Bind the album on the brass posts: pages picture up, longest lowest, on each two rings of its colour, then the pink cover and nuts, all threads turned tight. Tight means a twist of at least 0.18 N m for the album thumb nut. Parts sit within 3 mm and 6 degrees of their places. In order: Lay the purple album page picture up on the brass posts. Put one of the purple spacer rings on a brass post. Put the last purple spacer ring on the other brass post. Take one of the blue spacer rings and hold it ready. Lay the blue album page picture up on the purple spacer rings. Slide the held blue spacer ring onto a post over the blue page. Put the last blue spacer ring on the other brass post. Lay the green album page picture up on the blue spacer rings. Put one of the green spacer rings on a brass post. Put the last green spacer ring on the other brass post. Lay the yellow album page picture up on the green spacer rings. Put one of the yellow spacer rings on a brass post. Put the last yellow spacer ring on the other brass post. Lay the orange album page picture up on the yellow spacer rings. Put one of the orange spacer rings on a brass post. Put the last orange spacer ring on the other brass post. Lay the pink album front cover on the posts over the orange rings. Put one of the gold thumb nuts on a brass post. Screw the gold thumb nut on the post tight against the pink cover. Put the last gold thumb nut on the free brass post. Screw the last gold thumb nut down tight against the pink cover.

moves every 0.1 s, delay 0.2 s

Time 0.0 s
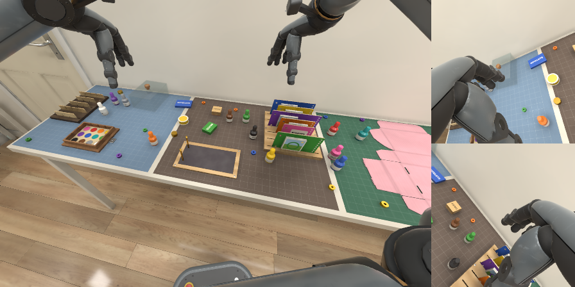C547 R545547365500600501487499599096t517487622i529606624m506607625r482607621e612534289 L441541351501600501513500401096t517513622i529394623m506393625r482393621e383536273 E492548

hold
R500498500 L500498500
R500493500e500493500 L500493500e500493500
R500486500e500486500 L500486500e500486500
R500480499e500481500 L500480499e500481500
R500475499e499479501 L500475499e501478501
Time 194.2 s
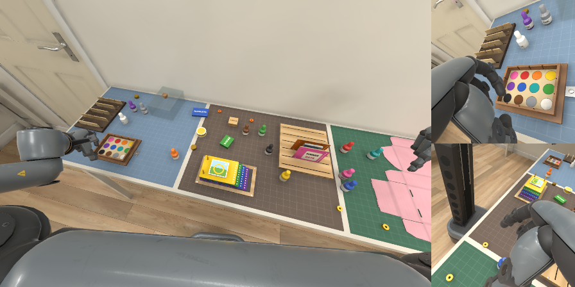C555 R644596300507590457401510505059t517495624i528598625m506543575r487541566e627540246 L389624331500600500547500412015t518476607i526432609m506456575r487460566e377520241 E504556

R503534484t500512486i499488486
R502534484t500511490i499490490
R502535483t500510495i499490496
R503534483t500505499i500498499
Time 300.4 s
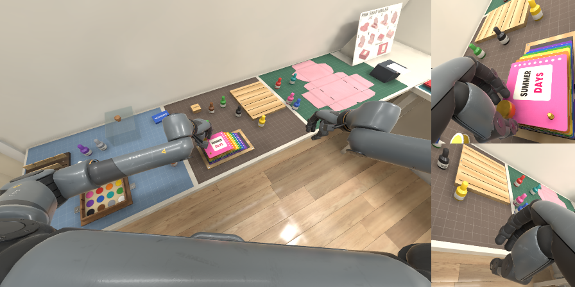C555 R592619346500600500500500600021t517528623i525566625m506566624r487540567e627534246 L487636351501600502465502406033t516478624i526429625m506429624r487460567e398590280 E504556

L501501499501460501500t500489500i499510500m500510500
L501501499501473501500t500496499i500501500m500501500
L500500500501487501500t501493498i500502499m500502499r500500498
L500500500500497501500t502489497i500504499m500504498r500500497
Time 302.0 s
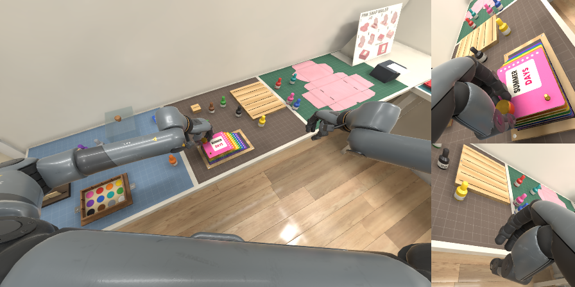C555 R592619346500600500500500600021t517528623i525566625m506566624r487540567e627534246 L487636351502600502421503438019t517470623i525435625m506435624r487459557e394582284 E504556

L500500502499545499500
L501500502499546499500
L501500502499549499500
L502500501500551499500
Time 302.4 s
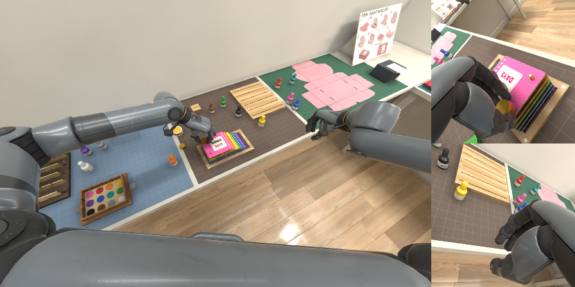C555 R592619346500600500500500600021t517528623i525566625m506566624r487540567e627534246 L486636352503600500400503500019t517470623i525435625m506435624r487458557e396569295 E504556

L502500501500552500500
L502500501499552500500
L502500501499552500500
L503500500500551501500t499488497i500507498r500499500
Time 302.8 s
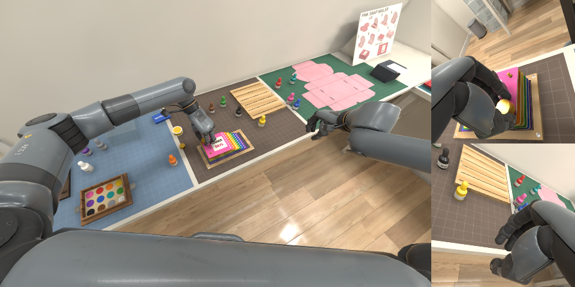C555 R592619346500600500500500600021t517528623i525566625m506566624r487540567e627534246 L487636352503600498426503568019t517470623i525434625m506435624r487458557e411571306 E504556

L502499500500545501500e541492515
L502499500499536501500t499490497i500506498m500503499
L502499500499522501500t500496499i500502500m500501500
L502499499500510500500t501500500i500499500m500500499r500501500
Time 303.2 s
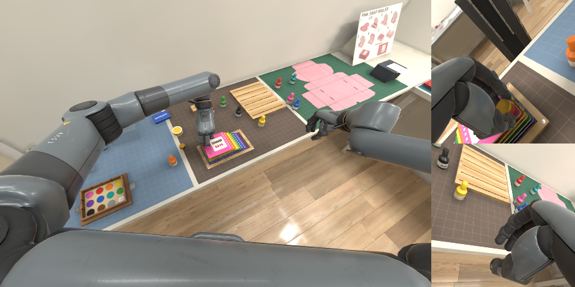C555 R592620346500600500500500600021t517528623i525566625m506566624r487540567e627534246 L487637352501600497486503599019t516470623i525434625m506435624r486457557e430569314 E504556

L501499499t501502500m500499500
Lt500502500i500499500m500499500
Lt500502500i500498500m500498500
Lt500505500i500495500m500496500
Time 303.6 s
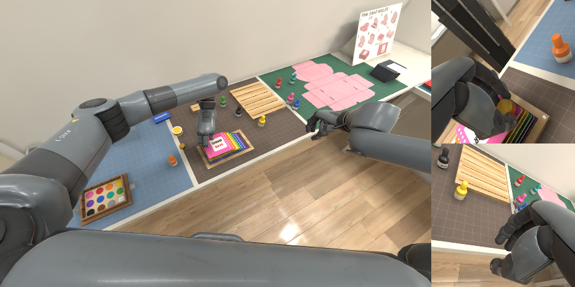C555 R592620346500600500500500600021t517528623i525566625m506566624r487540567e627534246 L487636352500600496500504600021t517471624i525432625m506434624r487458557e434569315 E504556

Lt500505500m500495500r500501505
Lt500504500i500498500m500497501r500502506
L500500500500498500500r500501507
L499499500500487500500t500501500r500500505
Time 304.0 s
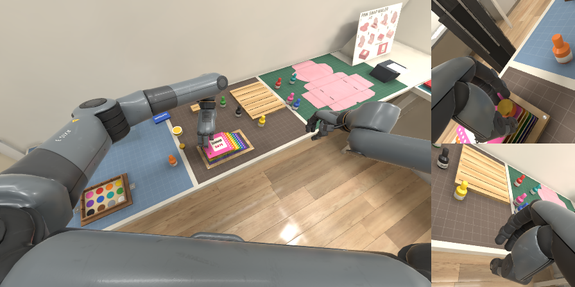C555 R592620346500600500500500600021t517528623i525566625m506566624r487540567e627534246 L487636352500600496500504600031t517476624i526428625m506429624r487459559e434568315 E504556

L499499499500474500500r500500504
L499500499500462500500e467503490
L498500499500454500500t500501500
L498500499500450500500
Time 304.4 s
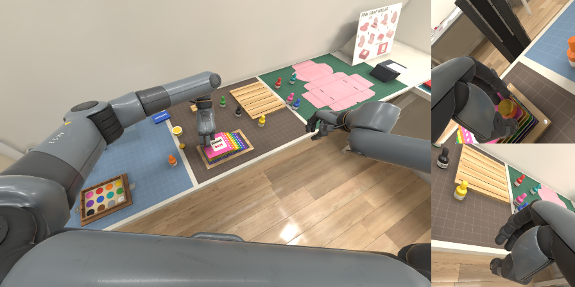C555 R592620346500600499500501600021t517528623i525566625m506566624r487540567e626534246 L487636351501600497474503596032t517477623i526428625m506429625r487460566e430569314 E504556

L499500499500448500500e452503476
L500499499501448499500
L500499499501449499500
L499500498500451500500
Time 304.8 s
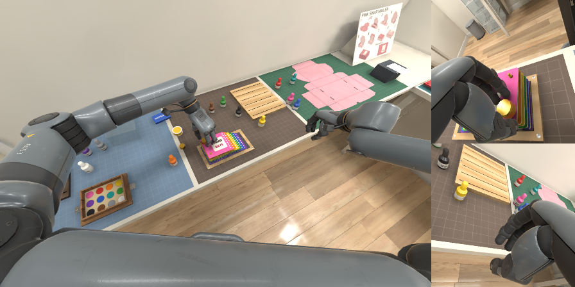C555 R592620346500600499500501600021t517528623i525566625m506566624r487540567e627534246 L487636352502600498415503553033t517478623i526428625m506429625r487460567e412571306 E504556

L499501498500452500500
L501501498501454499500e477507473
L502500498501456499500
L502499499501455499500e495531473
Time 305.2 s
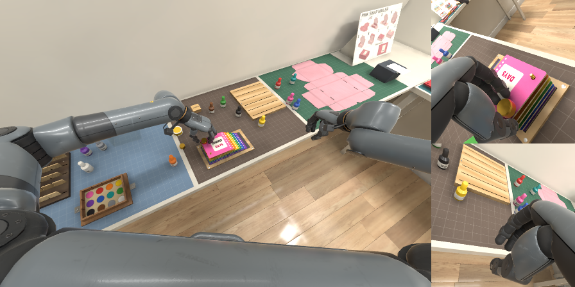C555 R592619346500600500500500600021t517528623i525566625m506566624r487540567e627534246 L486636352502600500401502484033t517478623i526428625m506429625r487460567e396569295 E504556

L502499499501453500500
L502500499502451500500
L502499500502449500500
L501499501501448501500
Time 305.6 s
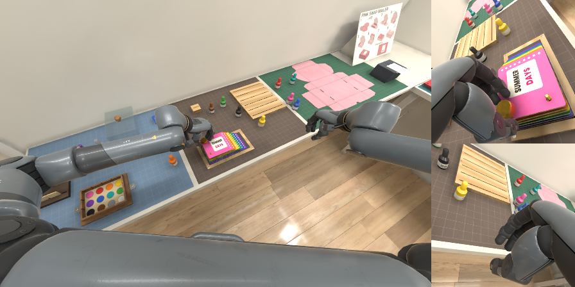C555 R592619346500600500500500600021t517528623i525566625m506566624r487540567e627534246 L487636351502600501433502426033t517478623i526428625m506429625r487460567e393581284 E504556

L501500501501448501500
L502500500501452501500t500495500i499507500m500505500e544529503
L501501499501460501500t500490500i499512500m500511500
L501501500501472501500t500497499i500502499m500502499
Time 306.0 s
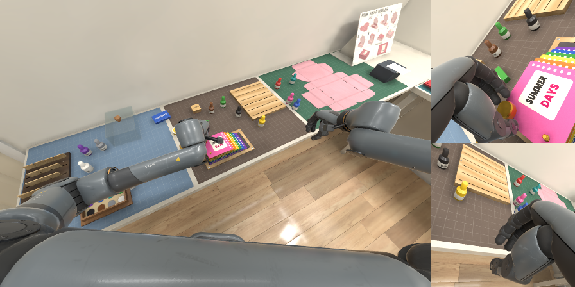C555 R592619346500600500500500600021t517528623i525566625m506566624r487540567e627534246 L487636351501600503494503400033t517478623i526428625m506429625r487460567e407599279 E504556

L500501500500487501500t500493499i500503499m500503499r500500498
Lt501489497i500504498m500504498r500500497
Lt501488497i500506498m500506498r500500497
L500500500500507501500t501489497i500506498m500506498r500500497
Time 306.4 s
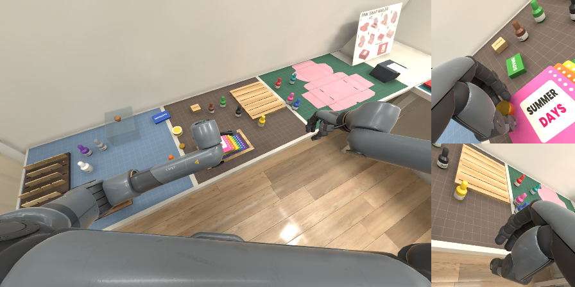C555 R592620346500600500500500600021t517528623i525566625m506566624r487540567e626534246 L487637351499600503535503406020t517472623i525435624m506434624r487460565e419605280 E504556

L500500500500519501500r500500497
L499500499500531500500m500506498r500500497
L499500499500542499500r500500497e458475497
L499500499500548500500
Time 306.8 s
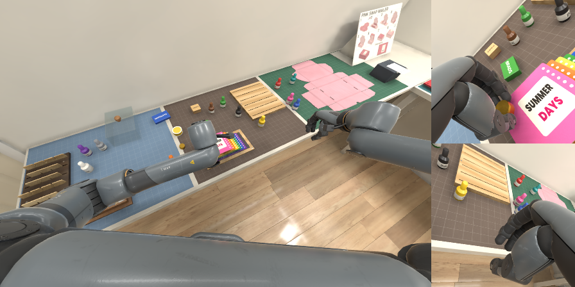C555 R592620346500600500500500600021t517528623i525566625m506566624r487540567e626534246 L487637351499600503517503402018t518470623i525436624m506435624r487460561e415604280 E504556

L499500500500551500500t500490497r500499497
L499500500499551499500
L499500500499550499500
L499500501500548499500i500505499r500499499
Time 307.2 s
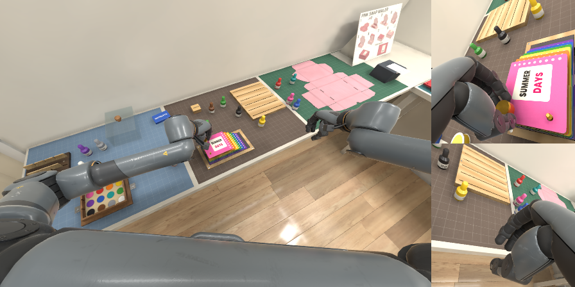C555 R592620346500600500500500600021t517528623i525566625m506566624r487540567e627534246 L487637351501600503449503414018t518470623i525436624m506435624r487459558e399591280 E504556

L499500501499545499500
L499500502499544500500
L499500502499544500500
L500500502499546499500
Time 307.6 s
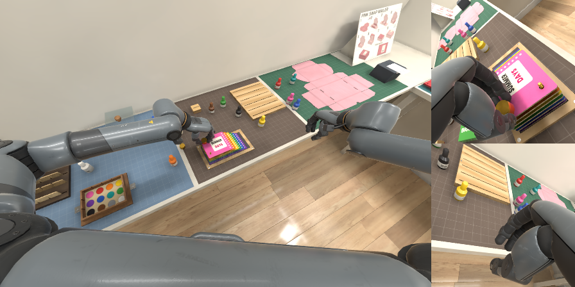C555 R592620346500600500500500600021t517528623i525566625m506566624r487540567e627534246 L487637351503600502409503459018t518470623i525436624m506436624r487458557e393573289 E504556

L501500502499549499500
L501499502499551500500
L502499502500551500500t498489498r500499500
L502500502500551500500
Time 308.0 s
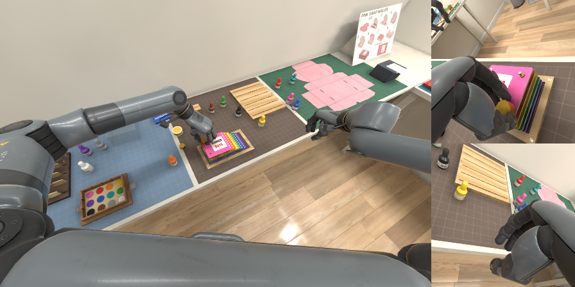C555 R592619346500600500500500600021t517528623i525566625m506566624r487540567e627534246 L487637352503600499406503534018t518470623i525436624m506436624r487458557e402570300 E504556

L502500501499552500500
L503500501499552501500
L503500501499546501500e543493515
L503499500500538501500t499491497m500505498
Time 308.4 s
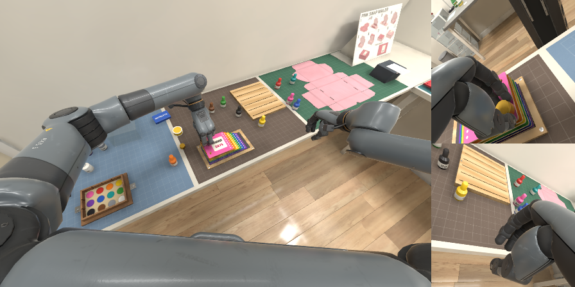C555 R592619346500600500500500600021t517528623i525566625m506566624r487540567e627534246 L487637352502600497455504589018t517470623i525436624m506435624r486457557e420571311 E504556

L503499500500524501500t500496499i500502499m500502499
L503499500500511500500t500501500i500501500m500501500
Lt500501500i500499500m500499500
Lt499502500i500499500m500499500
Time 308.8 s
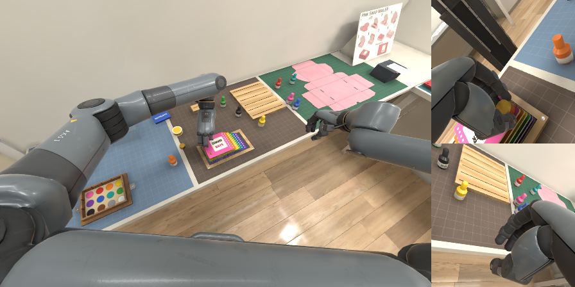C555 R592620346500600500500500600021t517528623i525566625m506566624r487540567e627534246 L487637352500600497497503600018t517470623i525435624m506435624r486457557e433568315 E504556

Lt499502500i500498500m500498500
L501499499t499504500i500497500m500496500
Lt500506500i500495500m500496500r500502504
Lm500497500r500501505
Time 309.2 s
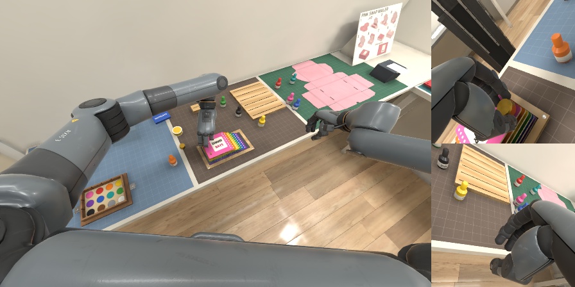C555 R592620346500600500500500600021t517528623i525566625m506566624r487540567e627534246 L488636352501600497500503600024t517473623i525432625m506432625r486457557e434568315 E504556

Li500498500r500501505
L500499500500491500500t500501500r500501505
L499499500500478500500r500501505
L498500499500465500500e471502493
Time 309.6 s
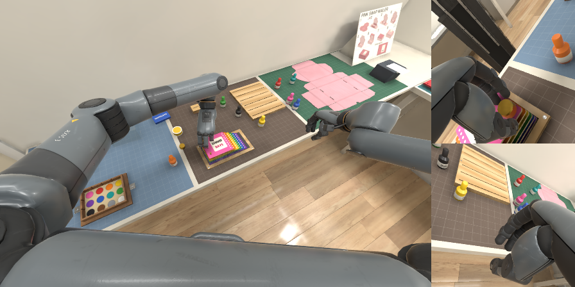C555 R592620346500600500500500600021t517528623i525566625m506566624r487540567e627534246 L488636351500600497499503600033t517478623i526428625m506429625r487459562e434568315 E504556

L498500499500455500500
L498500499500450500500
L499499499500449500500
L499499499500449499500e454499475
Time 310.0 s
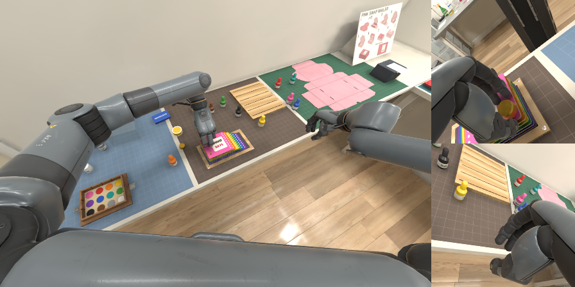C555 R592619346500600499500501600021t517528623i525566625m506566624r487540567e627534246 L487636351501600497446503584033t517478623i526428625m506429625r487459566e423569312 E504556

L500500499500449499500
L499501499500450500500
L500501499501452500500
L501500499501454499500e474503473
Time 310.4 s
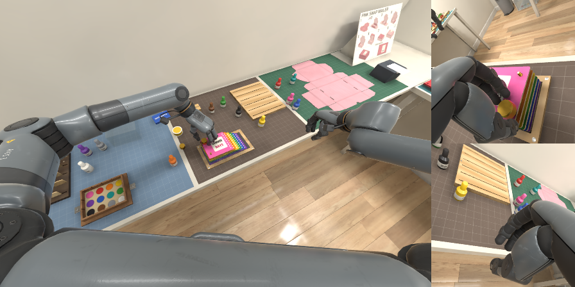C555 R592620346500600500500500600021t517528623i525566625m506566624r487540567e627534246 L487636352502600499406503534033t517478623i526428625m506429625r487459566e404570302 E504556

L501499498501456499500e482516472
L501499498501457499500
L502499499501455500500
L502500499501453500500
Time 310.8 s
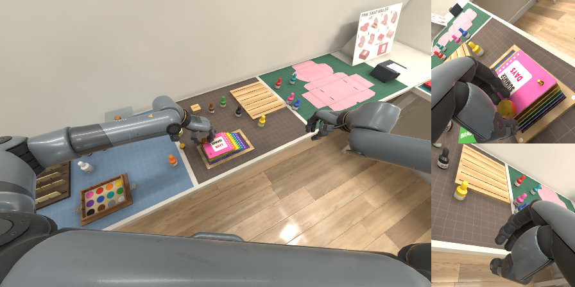C555 R592620346500600499500501600021t517528623i525566625m506566624r487540567e627534246 L487636351502600501409502459033t517478623i526428625m506429625r487459566e393572291 E504556

L502500500502450500500
L501500500502449500500
L501499500501448500500
L501500500501449501500t500498500i500503500m500503500
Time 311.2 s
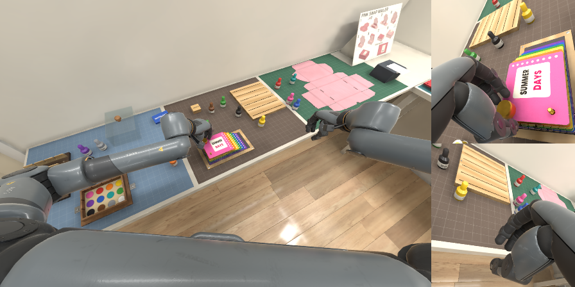C555 R592620346500600499500501600021t517528623i525566625m506566624r487540567e627534246 L487636351502600502457503410033t517478623i526428625m506429625r487459566e396588281 E504556

L502501500501457501500t500492500i499509500m500509500
L502502500500467501500t500496500i500504500m500503500e535517506
L500501500500481501500t500495499i500502499m500502499r500500499
Lt500492498i500502499m500503498r500500497
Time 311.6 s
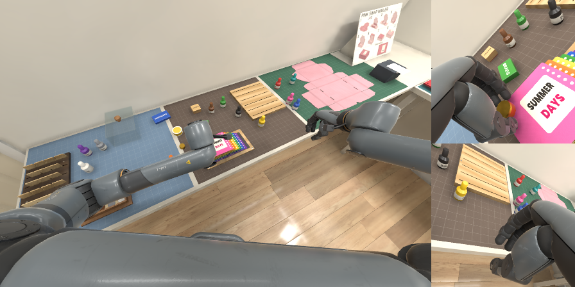C555 R592620346500600500500500600021t517528623i525566625m506566624r487540567e626534246 L487637351500600503523503403024t517474623i525434625m506434625r487459566e413603279 E504556

L500500500500500501500t501488497i500506499m500506498
L500500500500503501500m500506498r500500497
L500500500500513500500r500500497
L499500500500526500500t501489497m500506498
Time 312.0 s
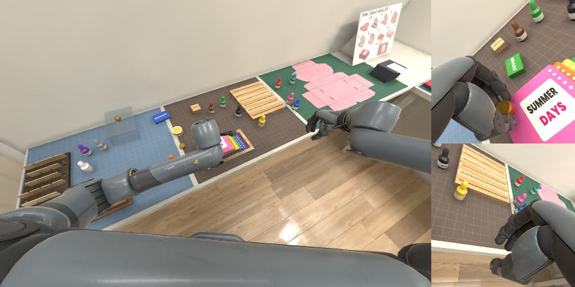C555 R592619346500600500500500600021t517528623i525566625m506566624r487540567e627534246 L487637351499600503533503406019t517471623i525435624m506435624r487459564e418605281 E504556

L499500500500538500500i500505498r500500497
L499500500500546500500e457469499
L499500500500550500500r500499497
L499500500500551499500
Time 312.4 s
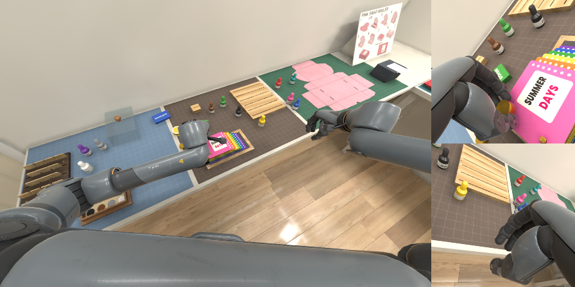C555 R592619346500600500500500600021t517528623i525566625m506566624r487540567e627534246 L487637351500600503490503401018t518470623i525436624m506435624r487459560e408600280 E504556

L499500500499551499500
L499500501499549499500t499490498r500499499
L499500501499546499500
L499500501500544500500
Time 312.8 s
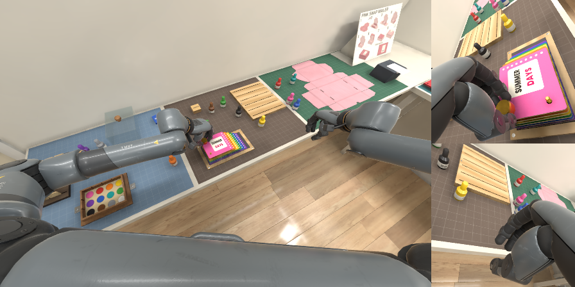C555 R592619346500600500500500600021t517528623i525566625m506566624r487540567e627534246 L487637351502600502425503434018t518470623i525436624m506435624r487458558e394583283 E504556

L499500502500543500500
L500500502499545500500
L500500501499547499500
L501500501499549499500
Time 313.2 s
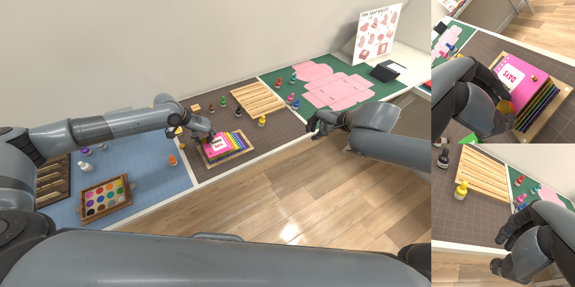C555 R592619346500600500500500600021t517528623i525566625m506566624r487540567e627534246 L486637352502600501400503492018t518470623i525436624m506436624r486457557e395568294 E504556

L502499501499551500500
L502500501499552500500t496489497m500505499
L502500502499552500500t496489497
L504500503500553500500t495489497i500503500m500507498
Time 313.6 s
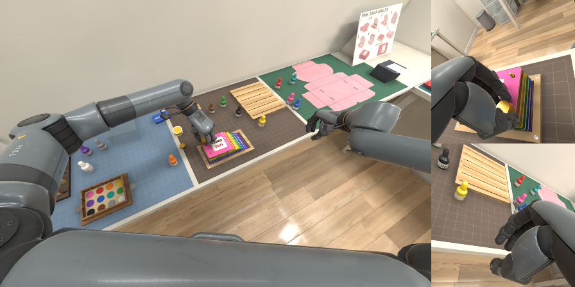C555 R592619346500600500500500600021t517528623i525566625m506566624r487540567e627534246 L487637351503600498420503560018t523471623i525437623m506435624r486457557e409570305 E504556

L506500503500549500500e547493518
L507499503500542500500
R502501500 L507499502500531500500t495496499m500506498
L506499501500516500500t495502500i500497500m500502499r500501503
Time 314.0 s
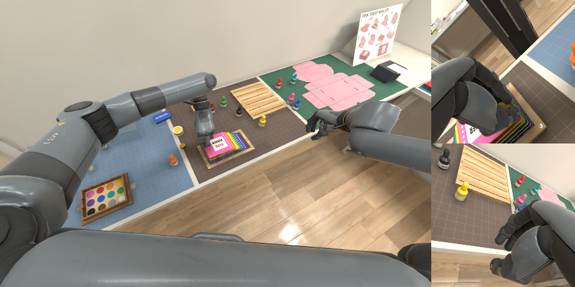C555 R592619346500600500500500600021t517528623i525566625m506566624r487540567e627534246 L487637351501600496479504598010t526464622i525440623m506435624r486457557e428569314 E504556

L506499501500506500500t494511502i501492501m500496500r500501505
R501501501 Lt491514502i501490501m500494500r500502509
R501501501 L503500500t492512501i501491501m500495500
hold
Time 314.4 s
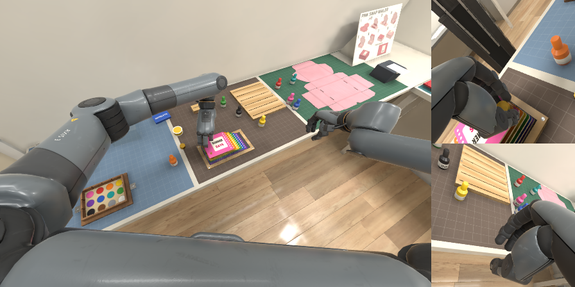C555 R592619345500600500500500600021t517528623i525566625m506566624r487540567e627534246 L488636352500600496500504600021t522471623i525433624m506432624r487459561e434568315 E504556

R499499500 Lt499502500i500499500
R498499501
R498500501 L499500500
L499500500500499500500
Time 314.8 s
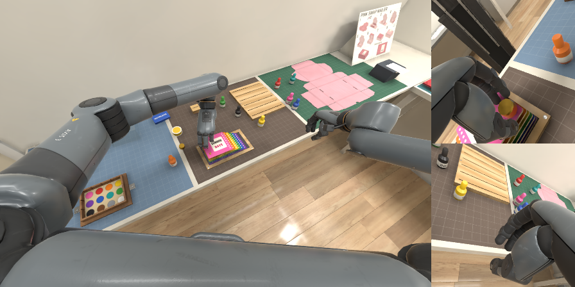C555 R592619346500600500500500600021t517528623i525566625m506566624r487540567e627534246 L487636351500600496500504600034t517479624i526428625m506428625r487460567e434568316 E504556

hold
L499500499500500500500
R500499499
R501499499 L501500500
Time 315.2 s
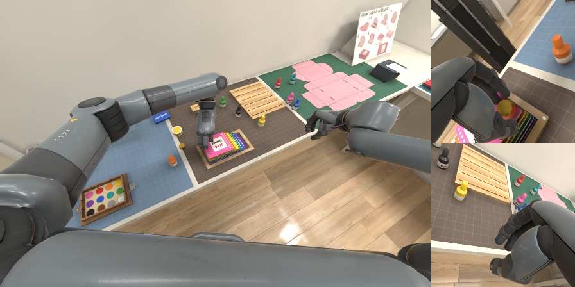C555 R591620346500600500500500600021t517528623i525566625m506566624r487540567e627535246 L487636351500600496500504600034t517479624i526428625m506428625r487460567e434568315 E504556

hold
L500499500500490500500
L498499499500477500500
L498499499500464500500e468502491
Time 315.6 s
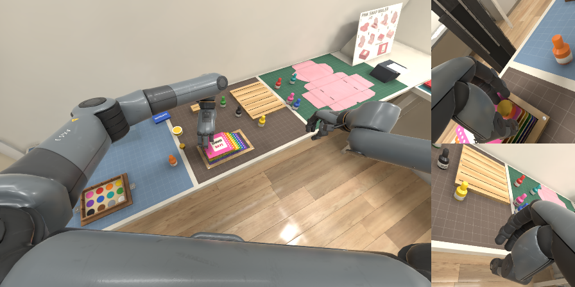C555 R592619346500600500500500600021t517528623i525566625m506566624r487540567e627534246 L487636351500600496498504600034t517479624i526428625m506428625r487460567e434568315 E504556

L498500499500455500500
L498500499500450500500
L499500499501449499500
L500499499501449499500e453498474
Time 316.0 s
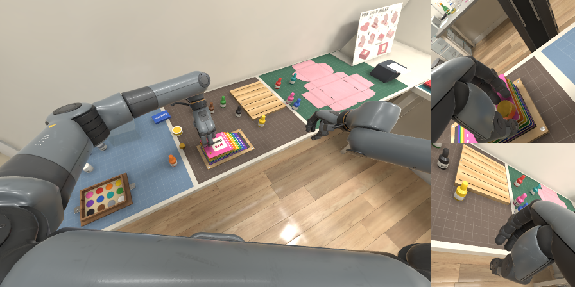C555 R592619346500600499500501600021t517528623i525566625m506566624r487540567e627534246 L487636351501600497445503584034t517479624i526428625m506428625r487460567e422569312 E504556

L500500499500449499500
L499500499500450500500
L499501498500452500500
L501500498501455499500e476504474
